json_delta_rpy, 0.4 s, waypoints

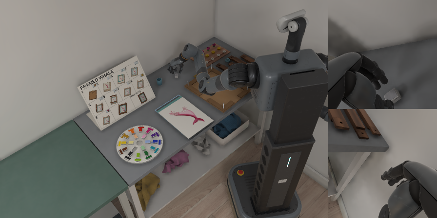R 292 -171 819, 1 1 -100, 92 -39 1, 96, tips 17 -13 122, 29 106 123, 6 107 125, -18 107 121. L 647 466 849, 0 0 -100, -29 -96 0, 31, tips 17 -23 124, 26 -71 124, 6 -70 124, -13 -40 67. Base. Camera -1047 619 2252, 69 -1 -72, -12 -99 -10

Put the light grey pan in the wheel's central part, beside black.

{"right": {"thumb": {"thumb_x": 0.0, "thumb_y": 0.1, "thumb_z": 0.0}, "ring": {"ring_x": 0.0, "ring_y": -0.1, "ring_z": 0.0}}, "left": {"position": {"x": 1.4, "y": 3.0, "z": -16.2}, "rotation": {"roll": 0.5, "pitch": 0.0, "yaw": 0.5}, "thumb": {"thumb_x": -0.1, "thumb_y": -0.2, "thumb_z": 0.0}, "index": {"index_x": 0.3, "index_y": -0.5, "index_z": -0.3}, "middle": {"middle_x": 0.0, "middle_y": 0.4, "middle_z": 0.0}, "ring": {"ring_x": 0.0, "ring_y": 0.0, "ring_z": 0.1}}}
